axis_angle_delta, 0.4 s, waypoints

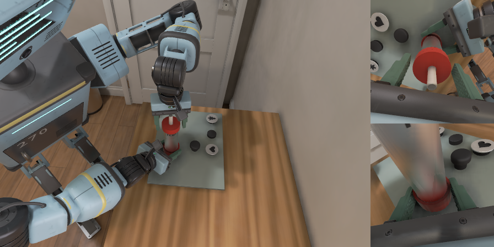R 412 255 30, -3 90 -43, 100 3 0, 58. L 412 256 161, 0 -1 -100, -66 -75 0, 72. Base. Camera 727 -85 733, -38 51 -77, 77 64 4

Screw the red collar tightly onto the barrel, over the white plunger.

right position: 0.0 0.0 0.0; rotation: 0.81 0.33 -0.48 0.3; gripper: 4.5
left position: 0.0 0.0 1.6; rotation: -0.01 0.00 1.00 6.3
base: 0.0 0.0 0.0
